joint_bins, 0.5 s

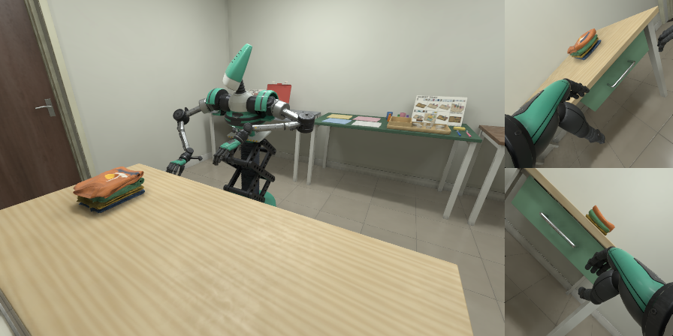R joints 68 57 -104 103 131 43 -61, 557 -176 678, 59 11 -80, 75 30 59, 40, tips 15 19 124, 21 74 126, 4 75 125, -12 75 122, -27 77 109. L joints 58 74 -59 130 40 -46 45, 510 182 836, 22 -9 -97, -90 36 -24, 95, tips 15 8 124, 21 -102 125, 4 -101 125, -12 -102 122, -28 -101 104. Torso joints 175. Base. Camera 1412 941 1286, -78 -50 -38, -54 84 -1

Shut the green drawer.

142 156 118 163 143 119 109 150 128 123 128 128 133 128 128 133 128 128 133 128 128 133 128 128 128 128 128 128 128 128 255 128 130 127 128 127 127 128 125 128 128 125 128 128 127 128 128 128 128 128
